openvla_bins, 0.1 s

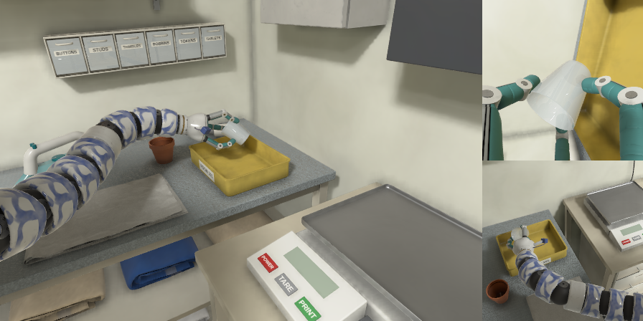R -33 -97 1030, 90 7 42, -33 73 59, 59, tips 0 -39 146, 29 18 145, -34 19 146. Camera 1321, -4 -89 -45

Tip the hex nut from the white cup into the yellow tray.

135 131 122 126 134 119 79 128 128 128 128 128 128 128 128 128
